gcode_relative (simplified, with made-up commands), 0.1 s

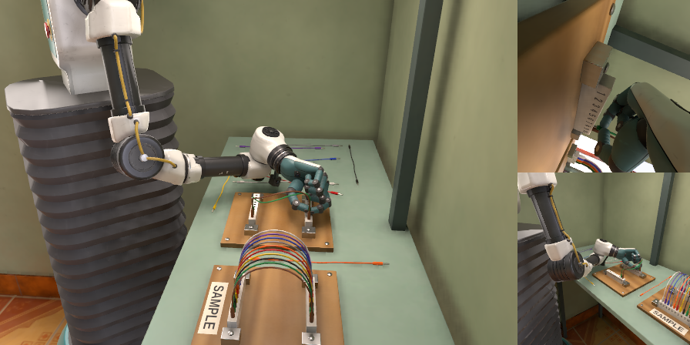R 289 -516 40, -53 -77 -35, 82 -57 0, 0, tips 16 37 106, 19 51 109, 7 45 63, -10 43 56, -22 42 51. Base. Camera -187 -1141 513, 44 78 -44, 87 -49 -1

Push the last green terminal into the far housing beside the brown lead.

G91 G1 X0.4 Y-0.3 Z1.0 A0.0 B0.0 C0.0 S1.1
M100 (thumb) 0.0 -2.3 0.2
M100 (index) -0.5 3.2 0.0
